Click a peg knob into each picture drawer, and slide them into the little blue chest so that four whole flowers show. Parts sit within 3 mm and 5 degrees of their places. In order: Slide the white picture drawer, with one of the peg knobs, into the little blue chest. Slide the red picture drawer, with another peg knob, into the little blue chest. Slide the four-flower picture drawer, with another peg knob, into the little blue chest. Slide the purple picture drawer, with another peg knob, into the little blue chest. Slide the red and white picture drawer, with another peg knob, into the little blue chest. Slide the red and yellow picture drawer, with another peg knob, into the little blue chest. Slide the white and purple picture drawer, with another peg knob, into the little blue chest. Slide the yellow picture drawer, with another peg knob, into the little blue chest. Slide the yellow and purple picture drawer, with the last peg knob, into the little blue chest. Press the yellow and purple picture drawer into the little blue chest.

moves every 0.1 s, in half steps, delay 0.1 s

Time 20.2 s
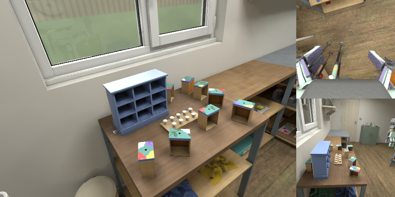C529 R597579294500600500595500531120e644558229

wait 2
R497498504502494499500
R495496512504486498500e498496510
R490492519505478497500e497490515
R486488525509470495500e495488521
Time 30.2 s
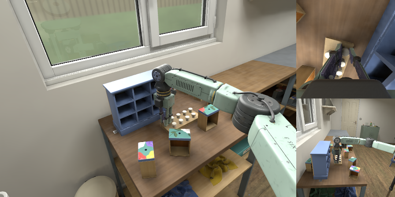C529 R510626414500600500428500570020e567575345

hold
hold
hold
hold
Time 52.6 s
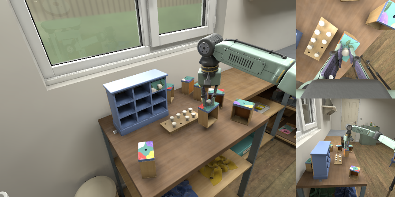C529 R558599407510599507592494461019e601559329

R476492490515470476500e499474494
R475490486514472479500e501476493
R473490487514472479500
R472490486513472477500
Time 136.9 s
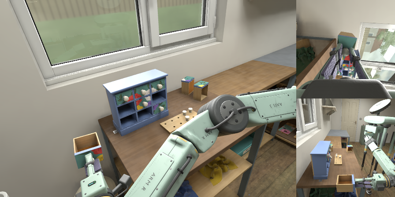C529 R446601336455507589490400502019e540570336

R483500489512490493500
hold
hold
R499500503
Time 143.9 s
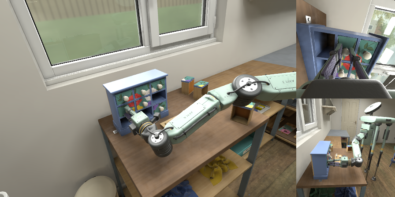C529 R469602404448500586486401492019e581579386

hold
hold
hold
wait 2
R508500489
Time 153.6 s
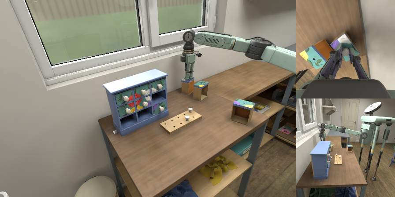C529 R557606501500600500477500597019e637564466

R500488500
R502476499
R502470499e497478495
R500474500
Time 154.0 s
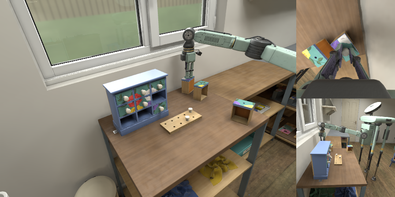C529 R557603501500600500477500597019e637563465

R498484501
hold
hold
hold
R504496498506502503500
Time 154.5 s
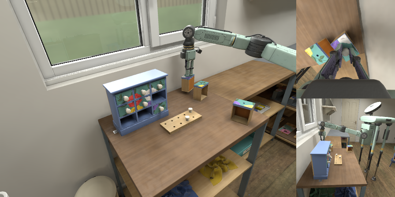C529 R557600501500600500477500597019e636560464

R508494498512504510500
R512490496517504516500
R513488495522506520500
R514488492526506523500
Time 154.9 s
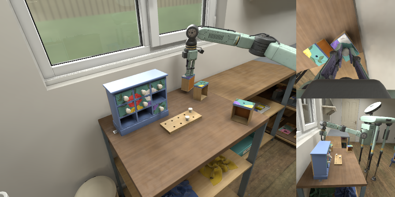C529 R558599501494599508479491597019e645560467

R518486491527506524500e584494517
R519484490527506524500e583490510
R518484491528506526500
R518484491529506525500
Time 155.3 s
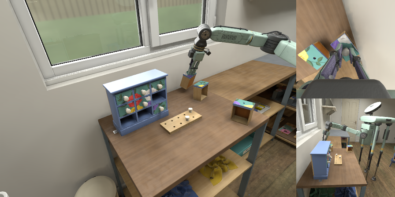C529 R561596499479594528487469594019e662559471

R518484491529506525500
R516486492526506523500
R515488494522504520500
R513490495520504516500
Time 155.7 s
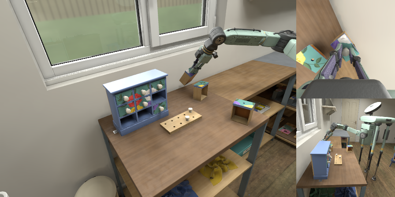C529 R565593497465581547498449586019e675559471

R511492494516504514500e528498497
R504496495
hold
hold
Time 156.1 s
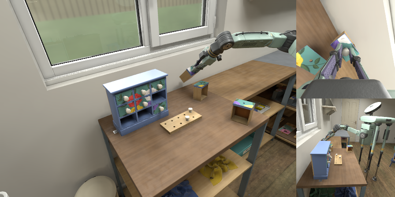C529 R567592496459571557506440579019e681560471

hold
hold
R500498500501500502500 B499503500
B498509500
B497516500
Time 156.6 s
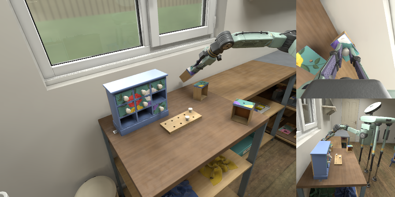C529 R567591496458571557506440580019e681560471

B496522500
B494527500
B493531500
R502500499 B492536500
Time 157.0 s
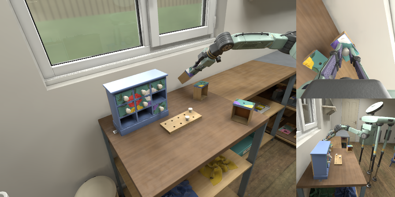C529 R563591489458571557506440579019e677560463

B491540500
B491542500
B490543500
B490543500
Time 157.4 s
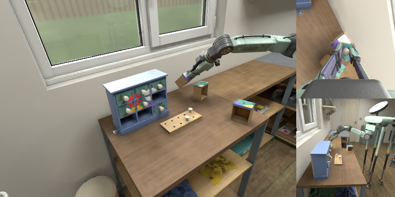C529 R555591474458571557506440579019e670560448

B491542500
B491541500
B492539500
B492535500
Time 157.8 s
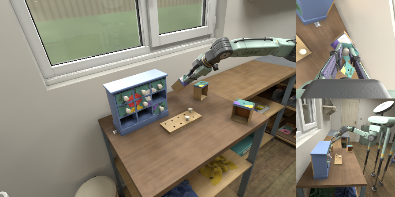C529 R547591458458571557506439579019e662560432

B493531500
B494526500
B495521500
B497514500
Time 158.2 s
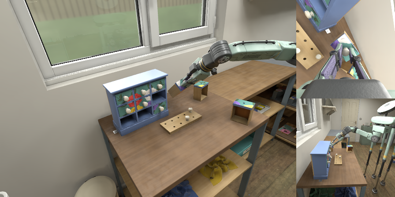C529 R541591445458571557506439579019e655560418

B498507500
hold
hold
hold
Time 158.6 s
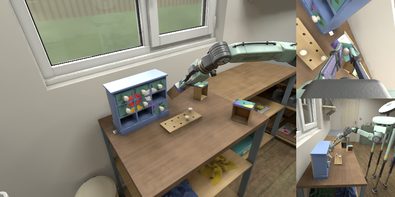C529 R539592442458571557506439579019e654560417

hold
R509502479507502505500
R519506456512504510500
R526508434519506515500
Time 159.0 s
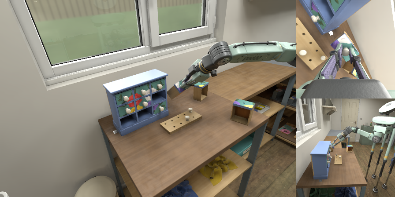C529 R540592441458569558507438578019e655560417

R527510424523506517500
R520514414525508521500e494500501
R510518413527508522500
R490518417530508522500
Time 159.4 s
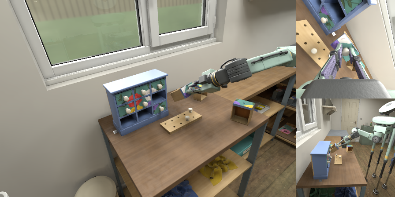C529 R545594426453554570518429568019e658561417

R473518428528506523500
R453518437529506525500e377514502
R441518445529506525500e365518493
R432518457528506523500e367520485
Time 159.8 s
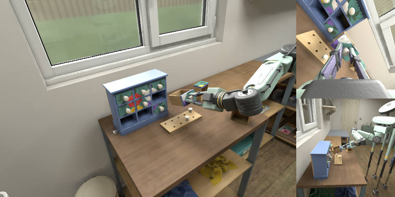C529 R541597411449530581534421550019e640564418

R431518469525504521500
R436516478521502518500
R447514485516500514500
R468508492511500508500
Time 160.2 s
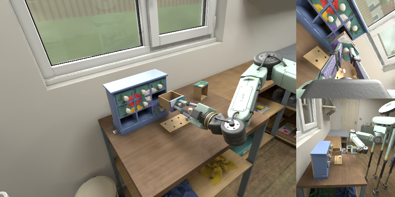C529 R527601403449506586548419534019e615569414

hold
hold
hold
hold
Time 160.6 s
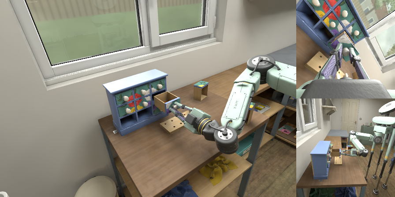C529 R523602402449500586551420530019e610571412

hold
R497500504
R496500509501500502500
R492500515
R491500516
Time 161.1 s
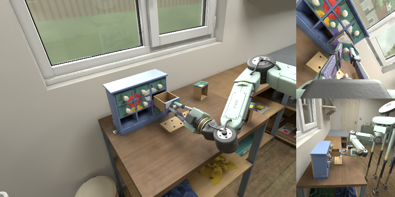C529 R522602403449500586551420530019e611571413

R491500516
R491500516e506492503
Re503492501
hold
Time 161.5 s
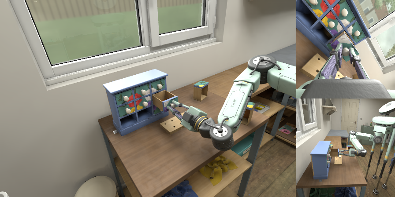C529 R520602407449499586552420530019e612570413

hold
hold
R491500516
R479500534
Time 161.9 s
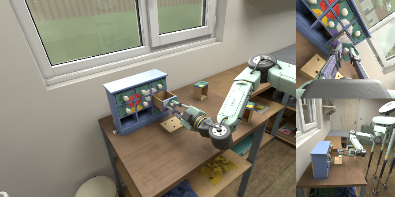C529 R520602407449500586552420530019e612570413

R470502550
R466502559e508494502
R465502562e508492502
R468500555e505496502
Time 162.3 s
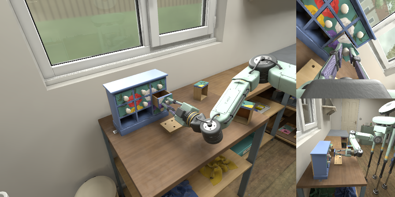C529 R514602416450499586552420530019e613570413

R475500543e503500501
R482500530
R487500523
R491500516
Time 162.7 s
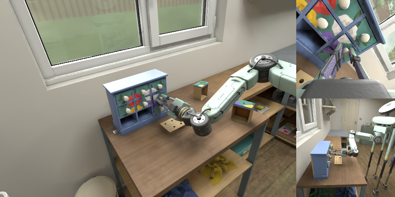C529 R509602426449499586552420530019e613570414

hold
R497500506
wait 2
R497500506500500500515
R497500506500500500511
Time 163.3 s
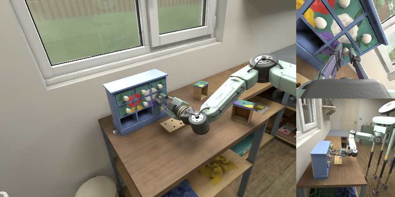C529 R508602427449499586552420530019e614570414

hold
hold
hold
hold
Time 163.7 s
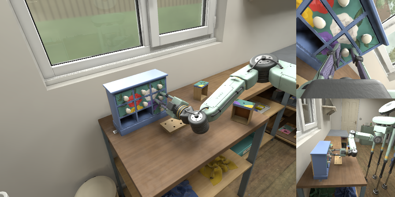C529 R508602428449499586552420530030e614570414

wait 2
R505502488
R514502475
R524500460e500498500
R529500453497500499500e503494501
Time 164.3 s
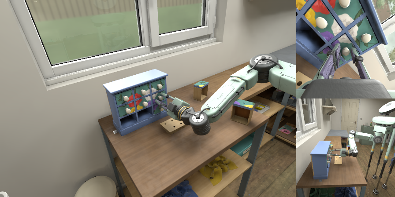C529 R509603426449499586552420530030e614570414

R531502456491500496500e508494502
R532506467485502492500e514496504
R533506480477504487500
R533510489471502484500
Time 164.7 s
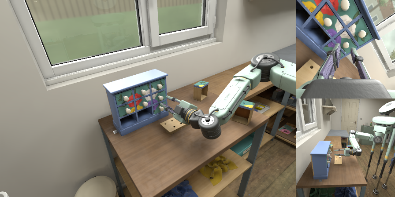C529 R515603417449506586549420535030e615569414

R532510496466502484500
R531510504465504485500
R532512508464504483500e544496510
R532512513463502481500
